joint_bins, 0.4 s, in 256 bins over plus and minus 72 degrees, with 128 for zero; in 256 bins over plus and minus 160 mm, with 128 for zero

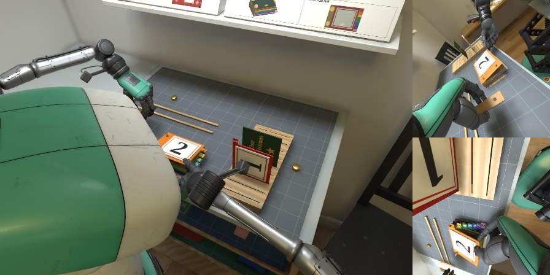R joints 94 21 -92 125 -124 51 30, 354 202 72, 16 98 -13, 3 -14 -99, 4, tips 16 34 124, 16 61 125, 6 45 63, -10 43 56, -22 42 51. L joints 68 116 -61 105 140 -74 -80, 352 468 92, 0 0 -100, -42 91 0, 21, tips 15 -28 125, 24 -64 126, 6 -65 126, -10 -41 60, -22 -40 54. Torso joints 161. Base. Camera 142 -237 667, 38 59 -71, 81 -59 -6

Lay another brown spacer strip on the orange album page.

143 143 132 137 148 128 106 8 127 128 128 127 127 128 128 128 131 128 126 130 128 127 131 130 131 127 136 131 133 132 15 128 128 128 128 128 128 128 128 128 128 128 128 128 128 128 127 128 128 128
